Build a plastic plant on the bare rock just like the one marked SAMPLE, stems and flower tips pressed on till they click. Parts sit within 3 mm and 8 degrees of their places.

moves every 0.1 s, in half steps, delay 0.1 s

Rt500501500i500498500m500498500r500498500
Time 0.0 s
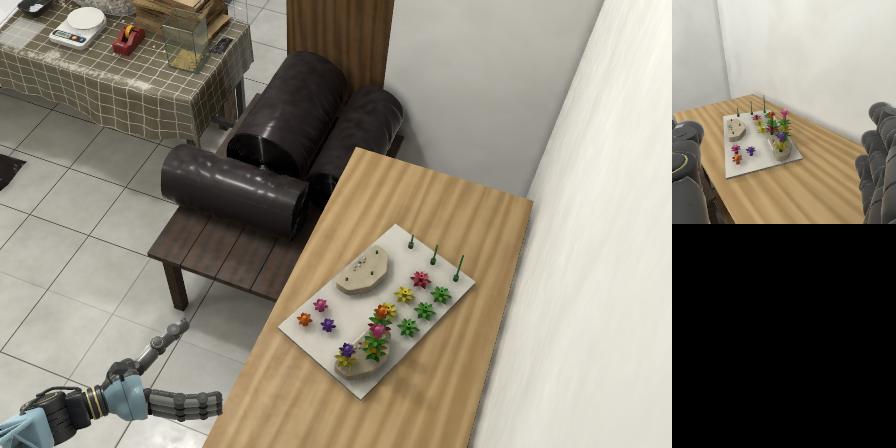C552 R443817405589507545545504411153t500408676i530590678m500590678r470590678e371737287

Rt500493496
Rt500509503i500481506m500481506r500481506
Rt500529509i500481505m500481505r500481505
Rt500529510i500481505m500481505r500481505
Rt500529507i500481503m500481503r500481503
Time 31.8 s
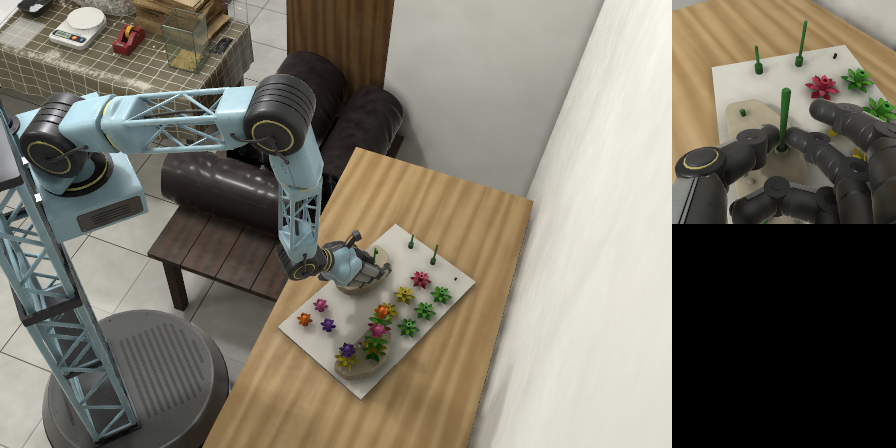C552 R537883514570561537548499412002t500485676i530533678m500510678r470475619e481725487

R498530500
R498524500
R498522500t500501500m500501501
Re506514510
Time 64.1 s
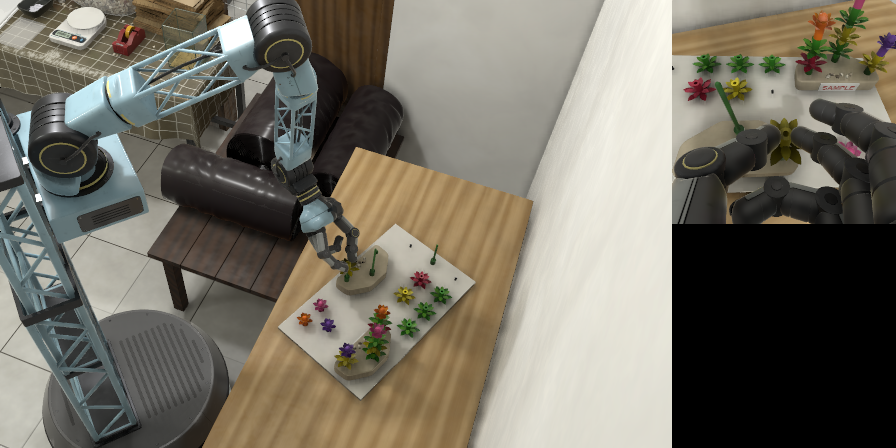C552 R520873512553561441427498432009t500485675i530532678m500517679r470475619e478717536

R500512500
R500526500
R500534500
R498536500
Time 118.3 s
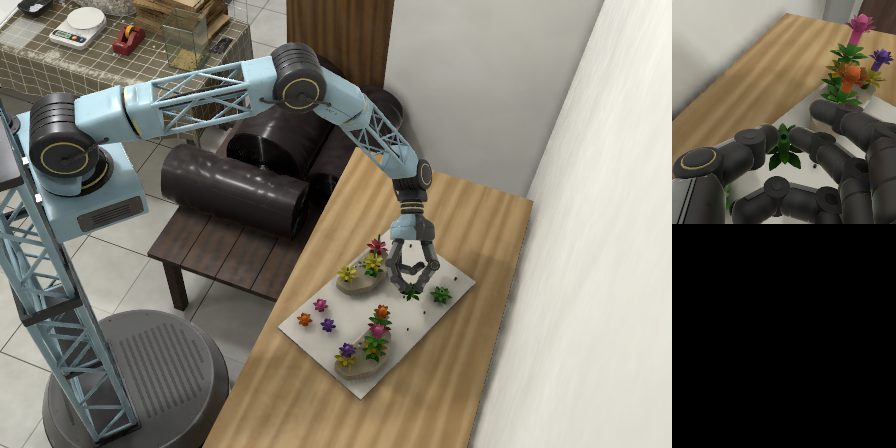C552 R562872494502551414400501498009t500483676i530532678m500515678r470475619e485746543

R477460572500468500500
R472470568500468500500
R468478566502468500500
R464486560502468500500
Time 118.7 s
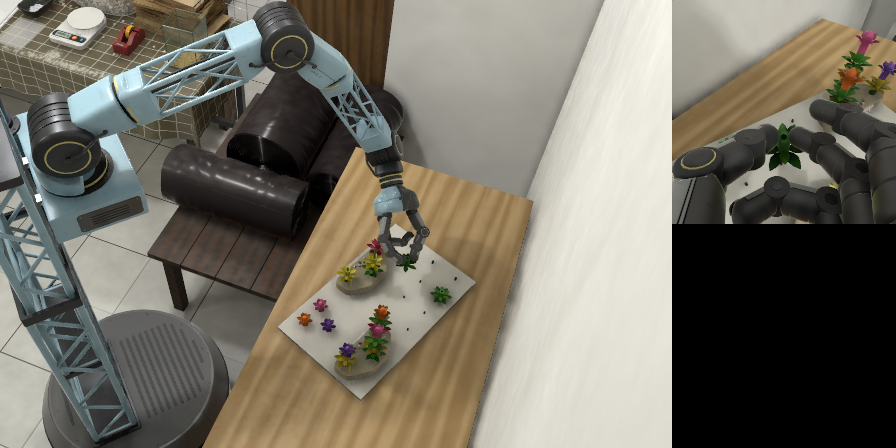C552 R558862510523552418403502474009t500483676i530532678m500515678r470475619e477730553

R462492554500468498500
R460498550500466498500
R458504546500466500500
R458506542502470500500e464478546
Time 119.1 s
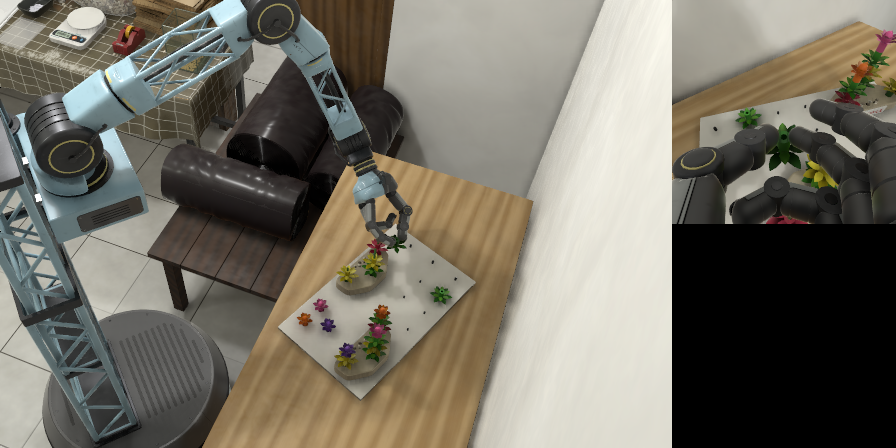C552 R551860522543552426413503451009t500483676i530532678m500515678r470475619e469720563

R460510538502472500500e468486542
R468508534500478500500
R476508526500486500500
R488504514
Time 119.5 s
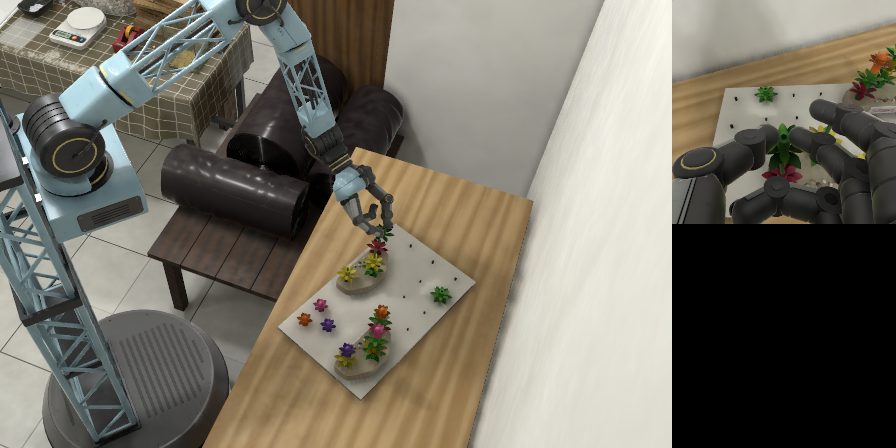C552 R542862533559553439427503432009t500483676i530532678m500515678r470475619e462717572

R496502504500498500500
hold
hold
hold
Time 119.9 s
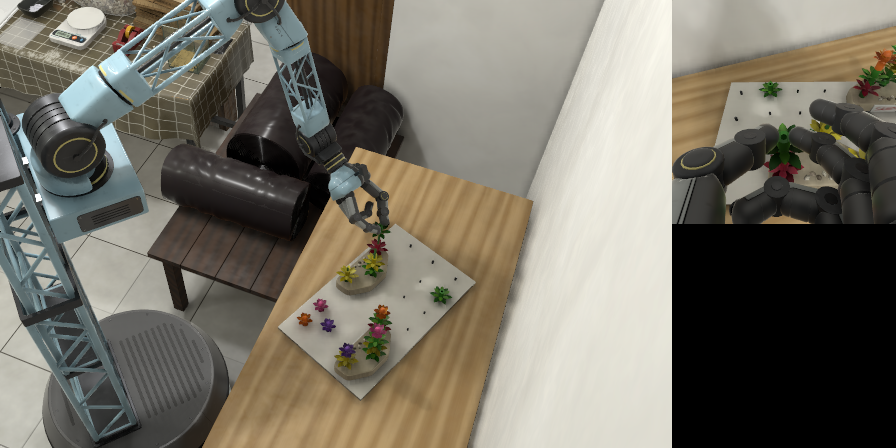C552 R540862534561553441429503430009t500483676i530532678m500515678r470475619e462717573

hold
R500502500498502500500
R502504502496508498500
R502508502494508498500
R500510502
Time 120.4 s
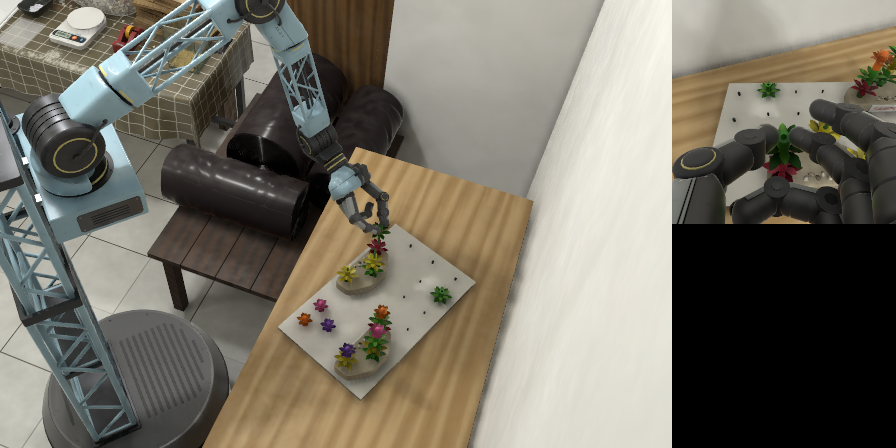C552 R541863534560551439427503431009t500483676i530532678m500515678r470475619e462718574

R498510500
R500510500
R500508500
hold
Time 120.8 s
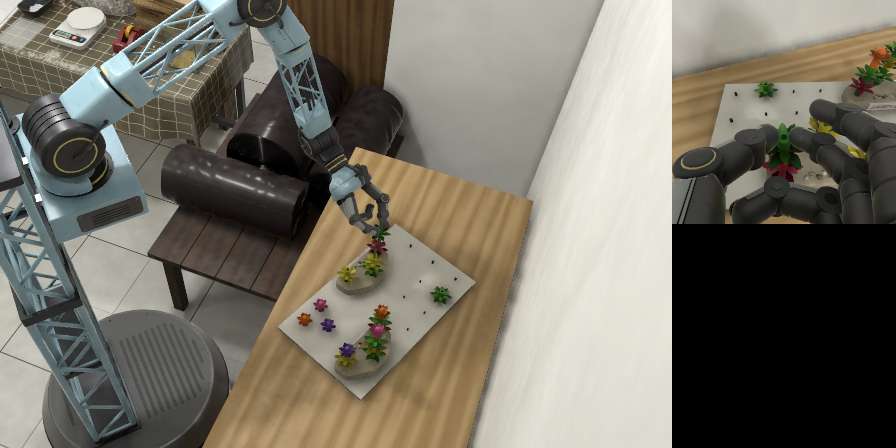C552 R541865535559550437426502432009t500483676i530532678m500515678r470475619e463721575

hold
R500512500
R500524500
R500534500
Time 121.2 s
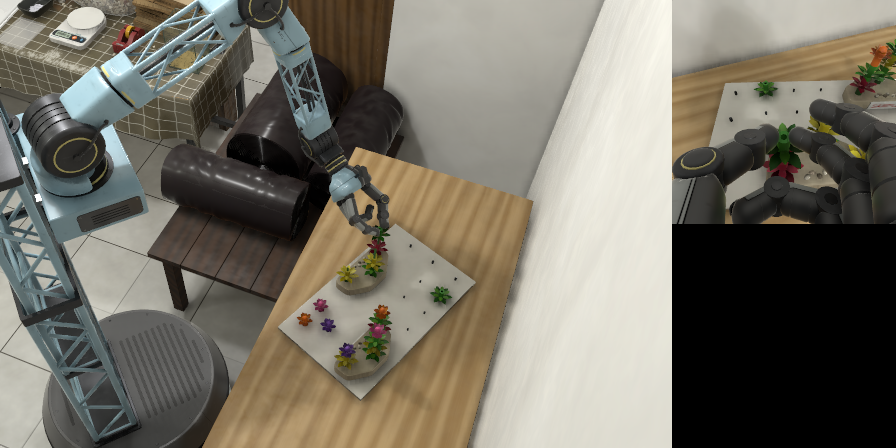C552 R541866535559550437426502432009t500483676i530532678m500515678r470475619e463722575

R500536500
R500530500
R500520500
hold
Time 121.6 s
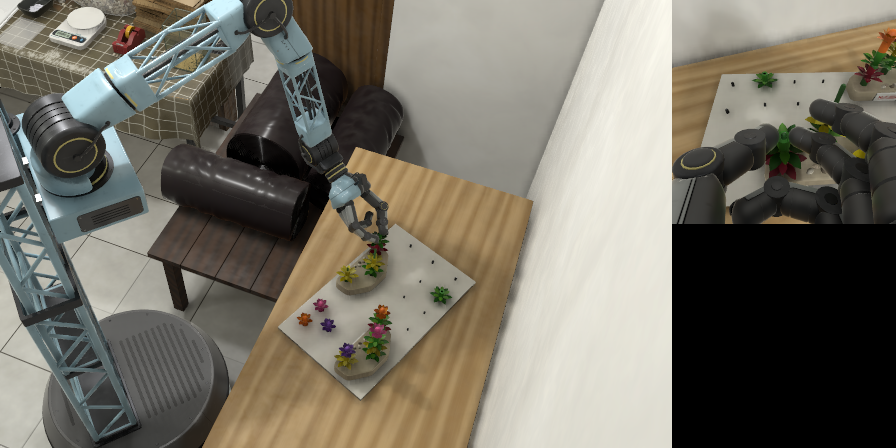C552 R541873535559550437426502433009t500483676i530532678m500515678r470475619e465729576

hold
Rt500493500m500504500
Rt500494499
Rt500495498m500504499
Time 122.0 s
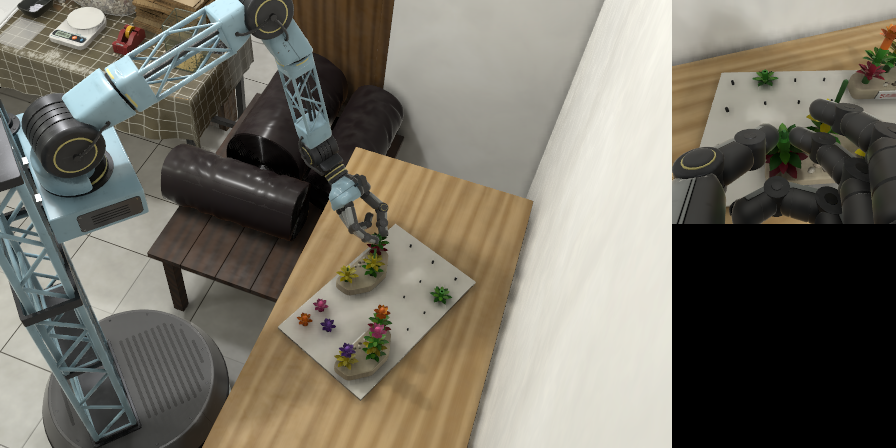C552 R541874535559550437426502432010t500483676i530532678m500515678r470475619e465729576

R500500500500502500500t500495500m500504500
Rt500498501m500502500
hold
Rt500501501
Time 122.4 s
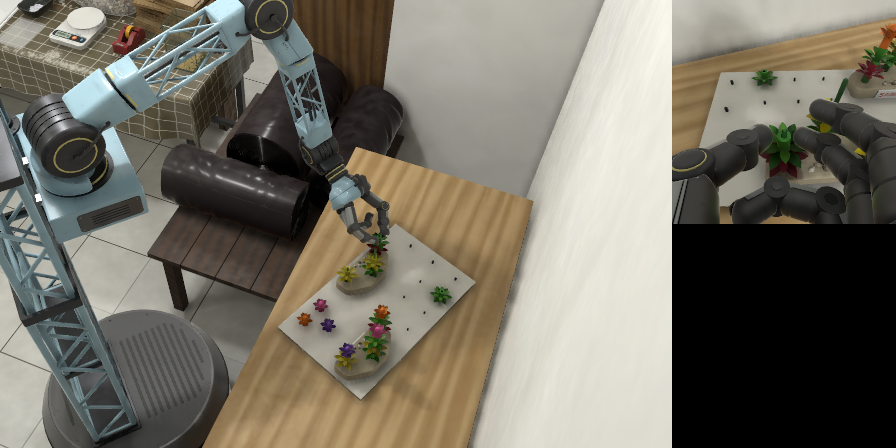C552 R541874535559550436426502433020t500476675i530532678m500520678r470475619e466730576

hold
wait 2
R500492498
R500484498500498500500
R506468494500492500500
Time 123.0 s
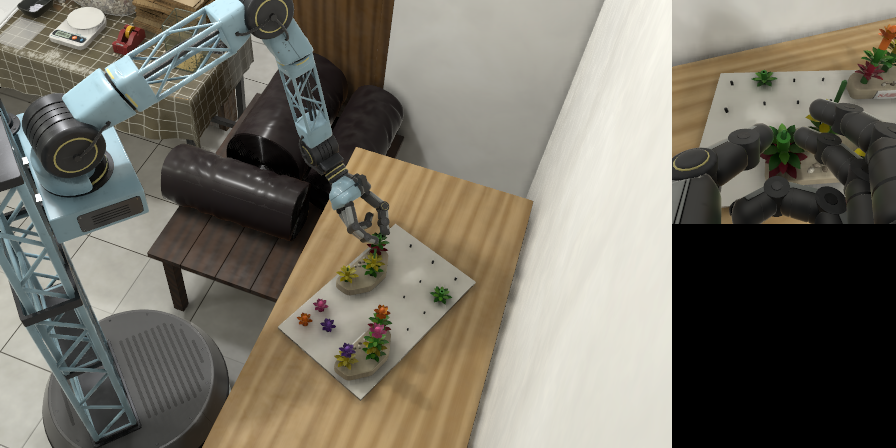C552 R541873535559550436426502433020t500477676i530532678m500520678r470475619e465729576

R514456490500484500500
R524456482500476502500
R532464476500472502500
R540476472502470502500
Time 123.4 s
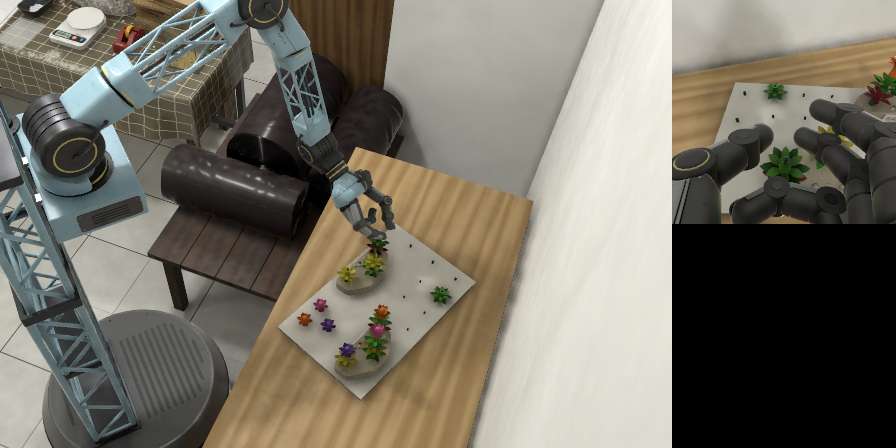C552 R544866533565550443433501425020t500477676i530532678m500520678r470475619e463721574

R544482470502468502500
R548488466502466502500
R552492462502466500500
R554498458502468500500
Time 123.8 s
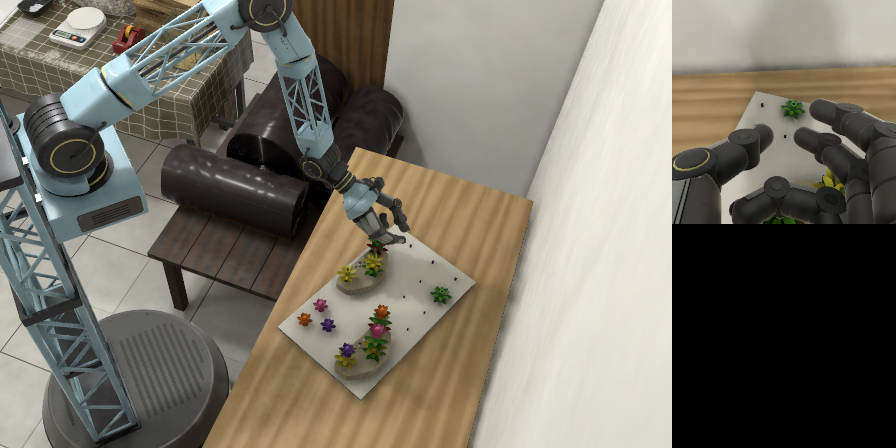C552 R555862526576552462455501411020t500477676i530532678m500520678r470475619e466716565

R554504458502466502500
R552512458500466502500
R550518456500466502500
R546524460502466502500e535520404
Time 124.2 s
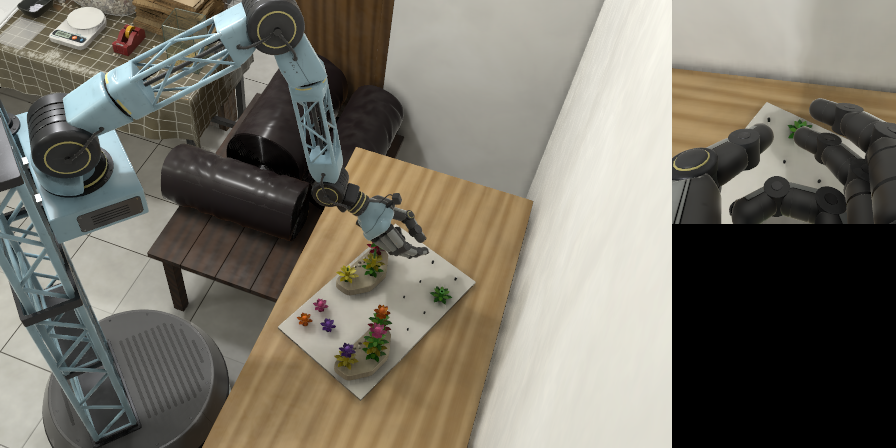C552 R566863517582553480477500403020t500477676i530532678m500520678r470475619e474716548

R542526460502466502500
R536532464502466502500
R532536466502466502500
R526540466502466500500
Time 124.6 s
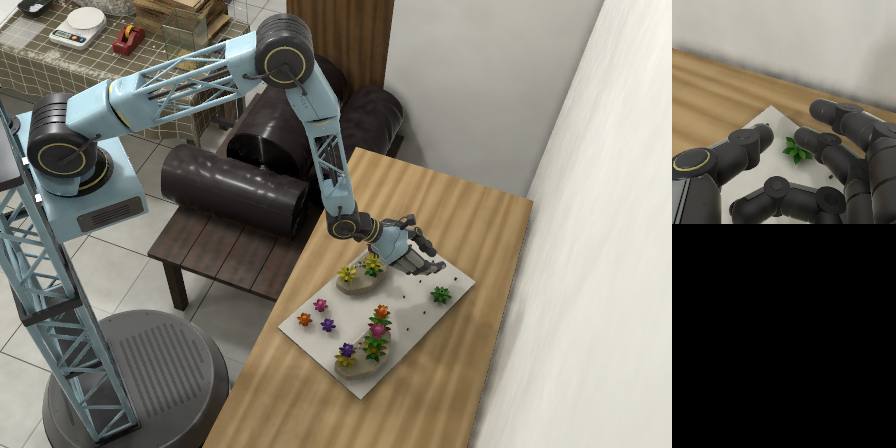C552 R575869510584555500500500400020t500477676i530532678m500520678r470475619e481722529

R522544468502466500500
R520552470502466502500e519554418
R518556472500470502500e518560430
R514552480500480500500e514556448
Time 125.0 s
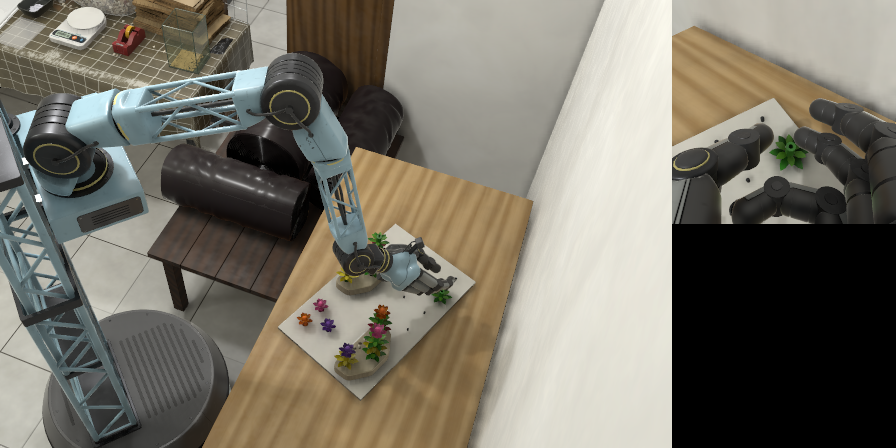C552 R579879503581556519523500403020t500477676i530532678m500520678r470475619e486732510

R508540486502488500500e510544468
R504522494e506526486
Re502510496
hold
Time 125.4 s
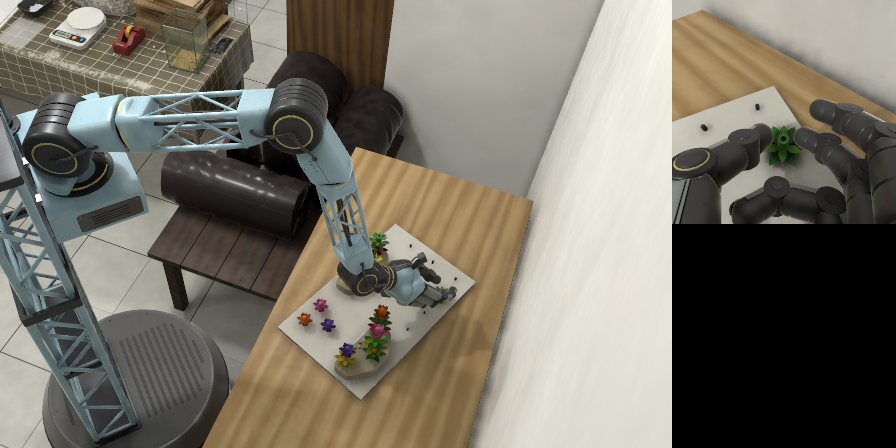C552 R581886501579555526531501405020t500477676i530532678m500520678r470475619e488741503

hold
R504508502
R508520504
R510526504
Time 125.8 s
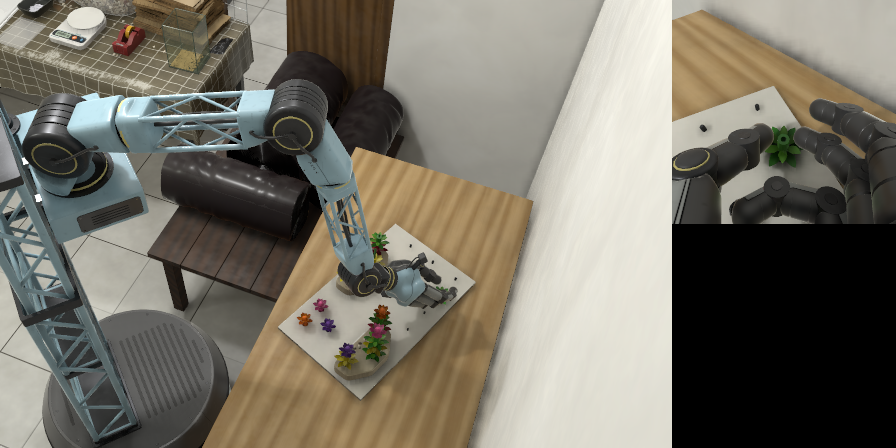C552 R582887501579555526531501405020t500477676i530532678m500520678r470475619e488741503

R510526502498500498500
R506518502
R502514502
R500506500
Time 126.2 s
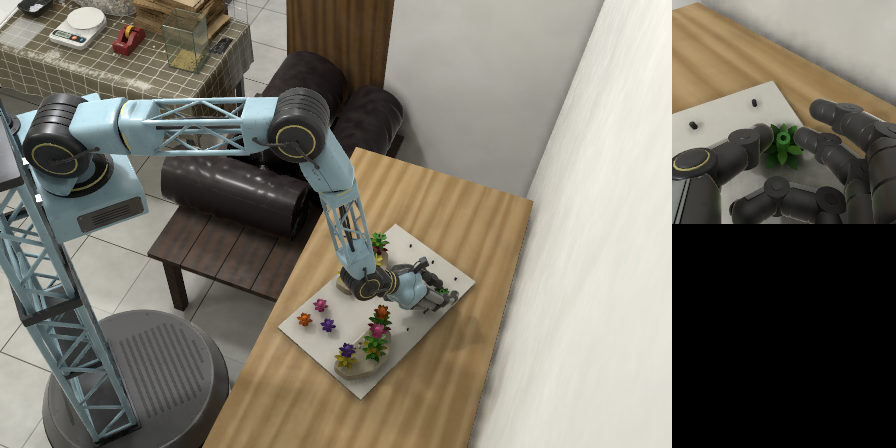C552 R583892502580555526531500405020t500477676i530532678m500520678r470475619e489747503

hold
hold
hold
hold
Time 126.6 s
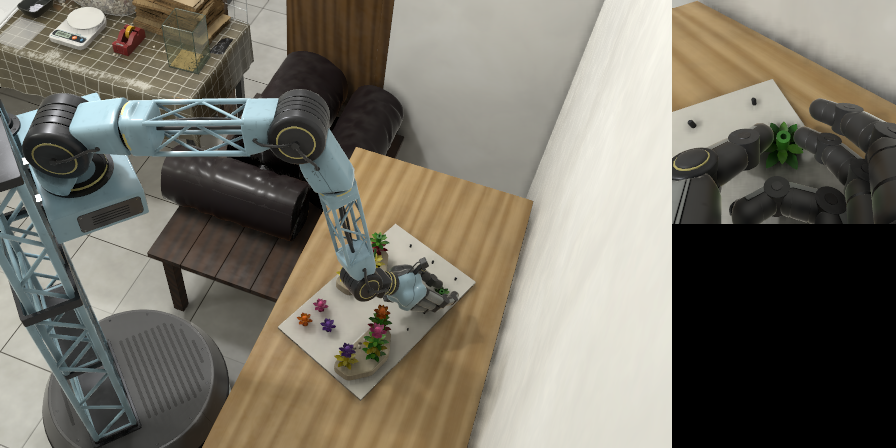C552 R583893502580555525531500405020t500477676i530532678m500520678r470475619e489748503

Rt500506500m500496501
hold
Rm500495500
hold
Rm500497499
Rt500502500m500496499
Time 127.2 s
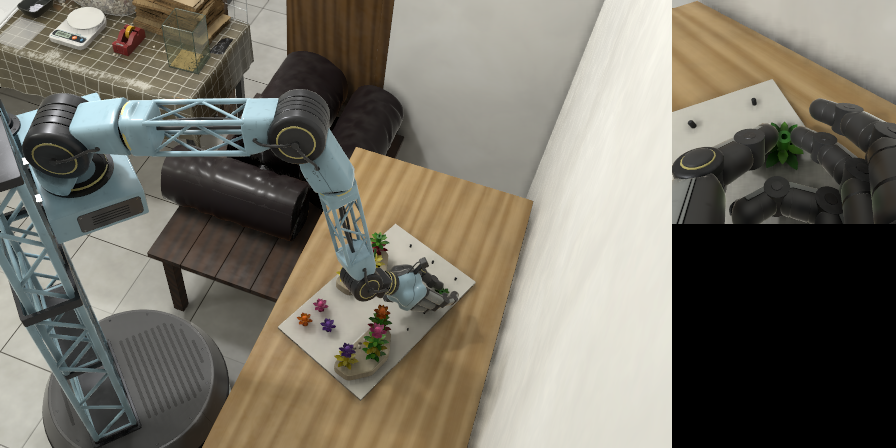C552 R583893502580555525531500405011t500482676i530532678m500516679r470475619e489748503

Rt500503499m500494498
Rt500504499m500493498
Rt500505498m500493497
Rm500493497
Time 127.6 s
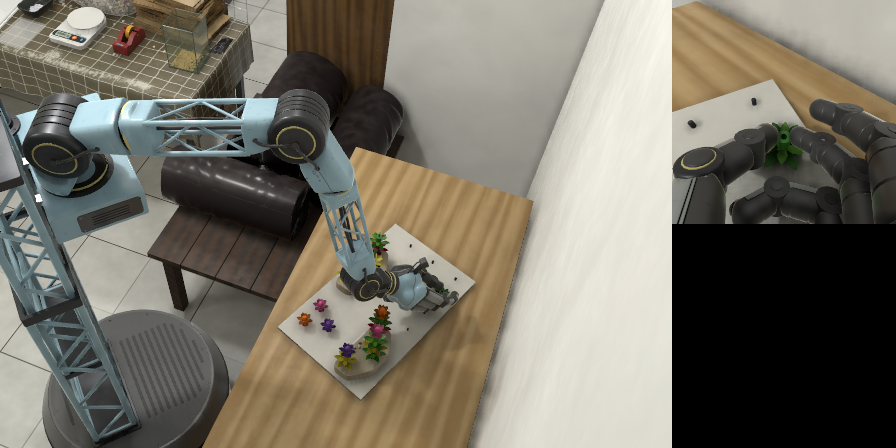C552 R583893502580555525531500405010t500482676i530532678m500515678r470475619e489748503

Rt500506498
hold
R500498500
R500490500
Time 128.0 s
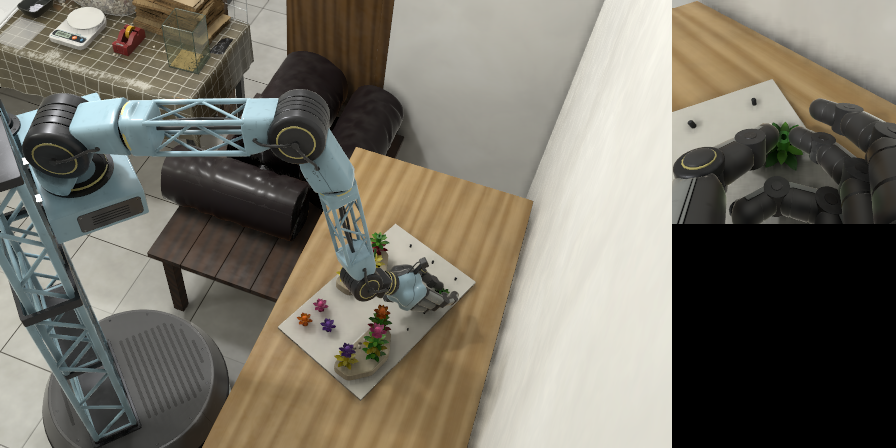C552 R583893502580555525531500405009t500483676i530532678m500515678r470475619e489748503

R500480500
R500470500
R496466502
R478456506
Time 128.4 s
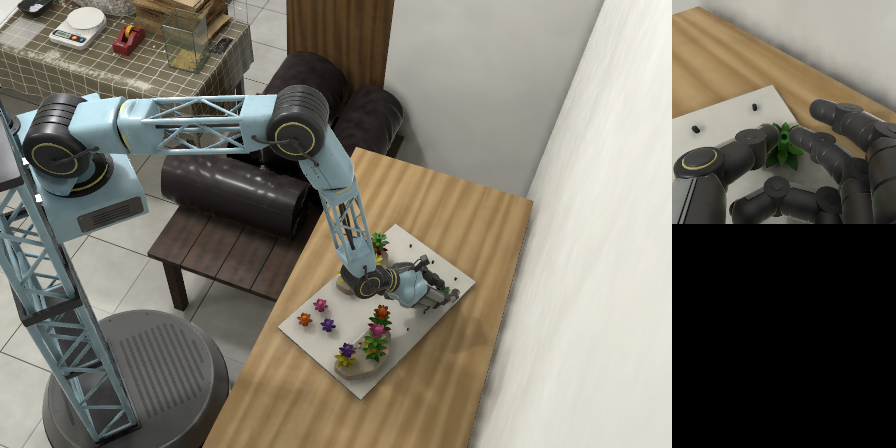C552 R583889502580555525531500405009t500483676i530532678m500515678r470475619e489744503

R458448510502498502500
R442442512502496502500e482432506
R436440514e480432510
R432442516502496500500e476430508
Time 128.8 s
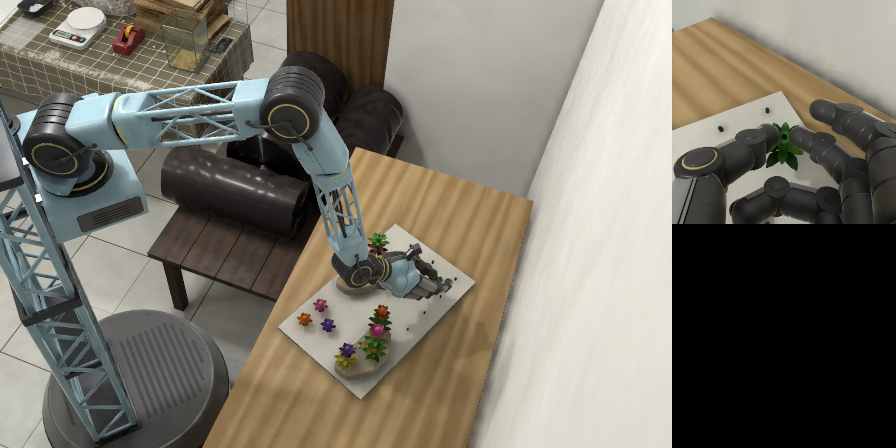C552 R575878503579555527532500405009t500483676i530532678m500515678r470475619e486732504

R432442516502494502500e474432504
R432442514
R432440514500496502500
R430444514502496502500
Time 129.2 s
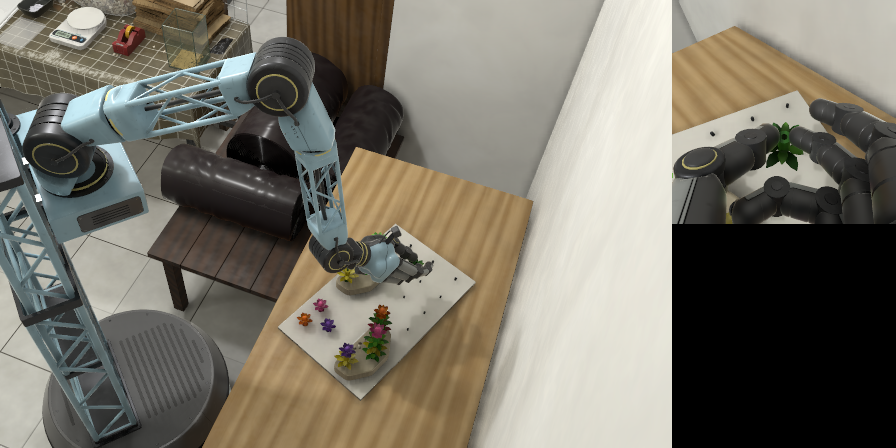C552 R563867507578556529534501406009t500483676i530532678m500515678r470475619e480717506

R430446516502496500500
R428462519502496500500
R430480522
R444496520502498502500e492486512
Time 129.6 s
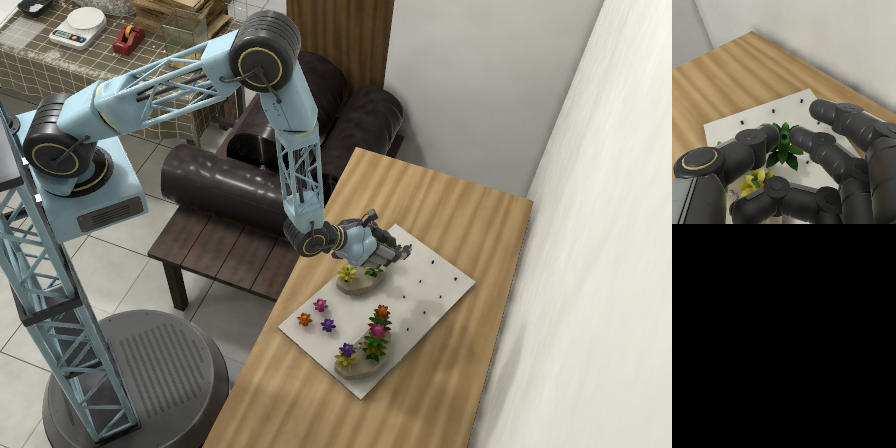C552 R548856510577556531536502407009t500483676i530532678m500515678r470475619e474704507

R462502514
R480506508
hold
R498500500
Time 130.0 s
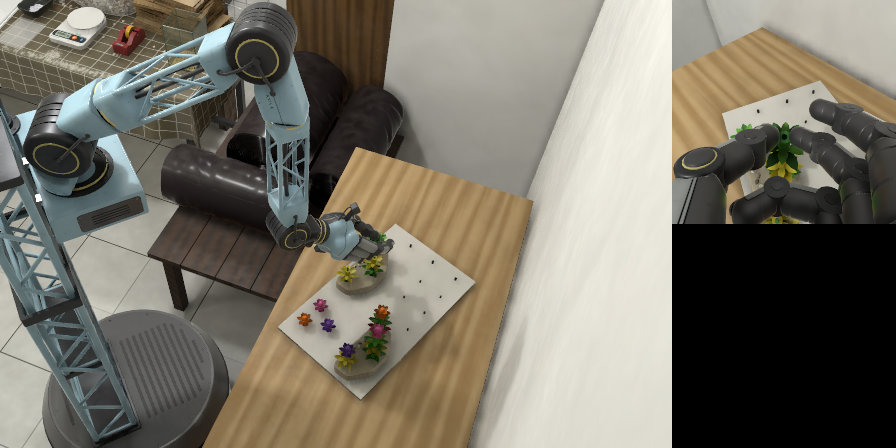C552 R537855514576556532537503407009t500483676i530532678m500515678r470475619e473702509

hold
hold
hold
R500502500
R498504500500502496500
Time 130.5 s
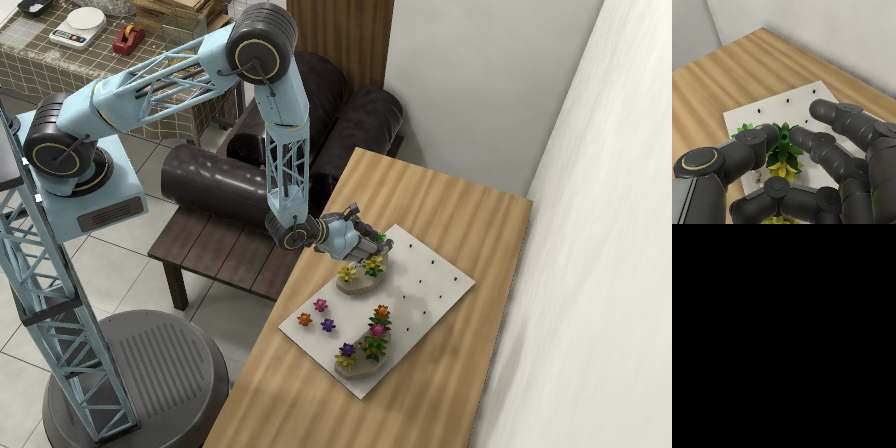C552 R536855514576556532537503407009t500483676i530532678m500515678r470475619e473702509

R498508500
R500510500
R502508500
R500510500
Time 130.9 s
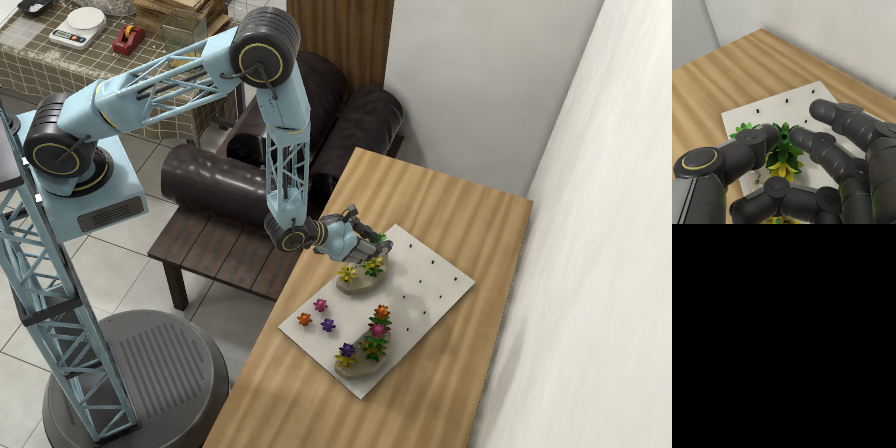C552 R536857514577555532536502407009t500483676i530532678m500515678r470475619e474704509

R498508500
hold
R500500500
R500500500
hold
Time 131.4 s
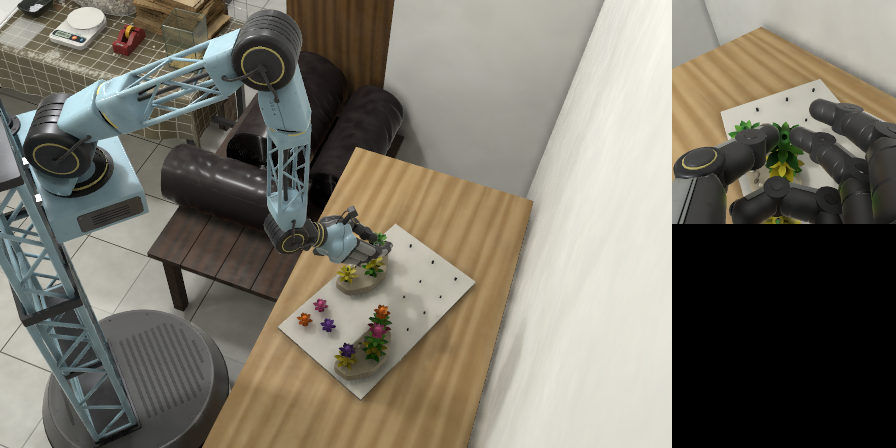C552 R536858514578555532536502407009t500483676i530532678m500515678r470475619e475706509

R500506500
R500518500
R500528500
R500536500
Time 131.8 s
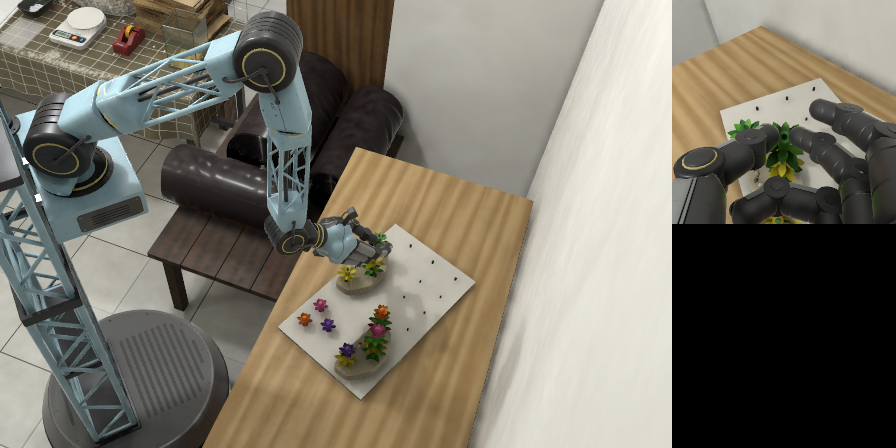C552 R536859514577555532536502407009t500483676i530532678m500515678r470475619e476708509

R500534500
R500524500
R498512500
hold
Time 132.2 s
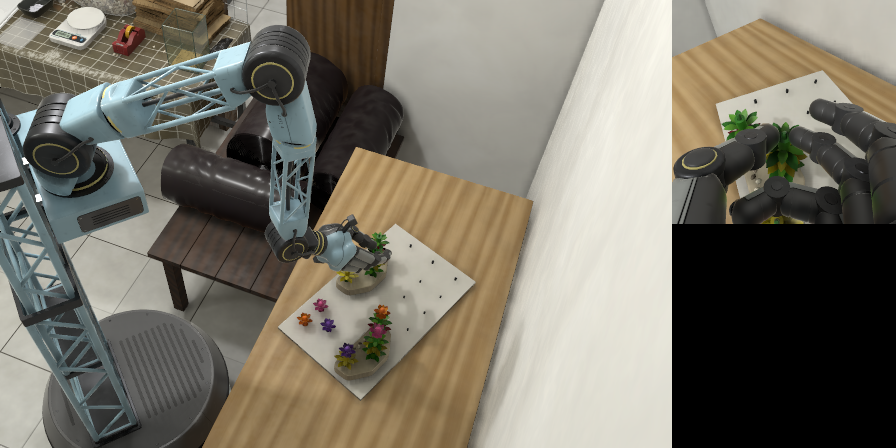C552 R536866514577555532536502407009t500483676i530532678m500515678r470475619e479714508

hold
Rt500495499m500504500
hold
hold
Rt500494499m500504499
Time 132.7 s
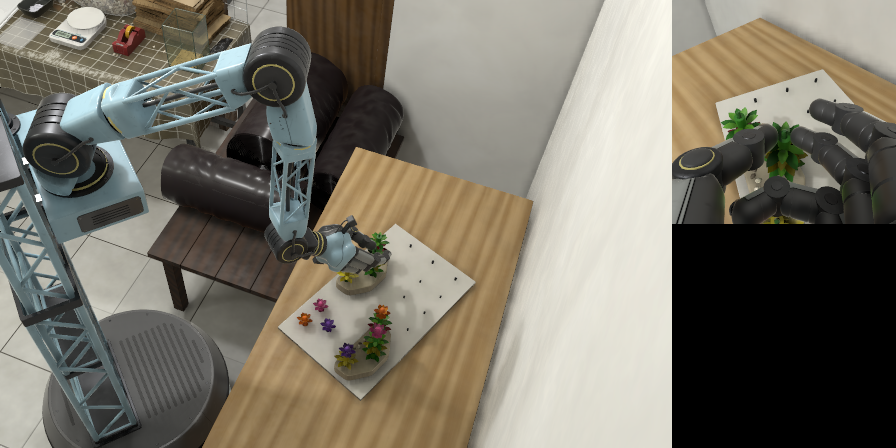C552 R536867514577555532536502407013t500481675i530532678m500517678r470475619e479714508

Rt500492500m500504499
Rt500491501
Rt500491501m500506501
Rm500507501
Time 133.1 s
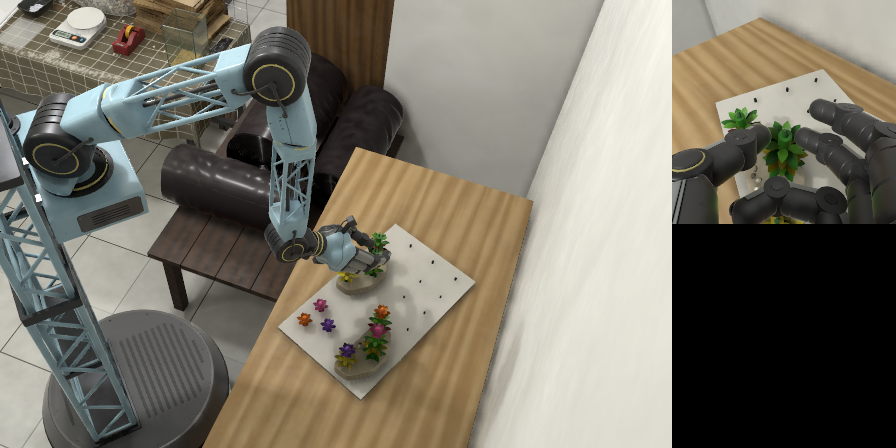C552 R536867514577555532536502407024t500474675i530532678m500521677r470475619e479714508

Rm500508502
Rm500509502
Rm500507501
Rm500503500
